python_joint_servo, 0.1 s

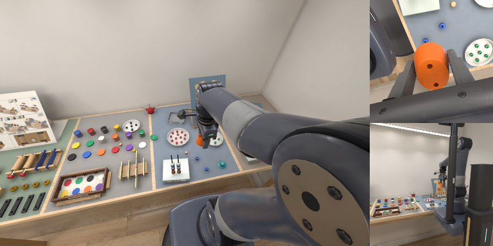R joints 1 -1 111 0 70 90, 330 -5 229, 0 -1 -100, 100 -1 0, 49. Torso joints 476. Base. Camera 17 137 700, 66 -14 -74, -21 -98 0
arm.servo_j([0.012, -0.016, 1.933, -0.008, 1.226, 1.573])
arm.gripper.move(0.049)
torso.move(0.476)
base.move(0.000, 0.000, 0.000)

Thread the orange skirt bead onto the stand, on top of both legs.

arm.servo_j([-0.199, 0.014, 1.958, 0.001, 1.169, 1.866])
arm.gripper.move(0.038)
